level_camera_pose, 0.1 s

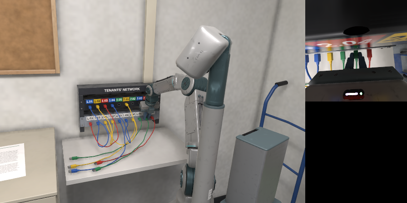R -12 529 1369, -16 90 39, 93 0 37, 13. Base. Camera 660, 2 30 96, 100 -5 0
R497632592484590539593500537013 B500500500

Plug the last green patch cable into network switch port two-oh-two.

R497632592484590540593500537028
